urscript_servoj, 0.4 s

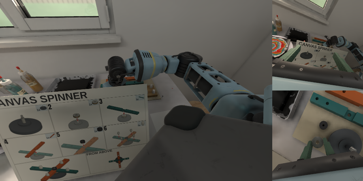R joints 117 49 -84 110 -109 81 57, 563 -220 54, 34 4 -94, 9 -100 -1, 37. L joints 102 43 -20 136 82 -83 -136, 432 126 351, 57 -72 -39, -71 -68 21, 110. Torso joints 325. Base. Head -43 43. Camera 201 -57 431, 53 -51 -68, -69 -73 0
servoj([2.0430, 0.8523, -1.4717, 1.9247, -1.9021, 1.4173, 0.9920]) # right
rq_move(170) # right
servoj([1.7754, 0.7444, -0.3470, 2.3811, 1.4307, -1.4545, -2.3779]) # left
rq_move(0) # left
set_torso([0.325])
set_base([0.000, 0.000, 0.0000])
set_head([-0.7589, 0.7441])

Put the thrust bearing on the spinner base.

servoj([2.1099, 1.0794, -1.4181, 1.9723, -1.7298, 1.4069, 0.6335]) # right
rq_move(193) # right
servoj([1.7735, 0.7450, -0.3469, 2.3812, 1.4302, -1.4539, -2.3788]) # left
set_base([0.000, 0.000, -0.0002])
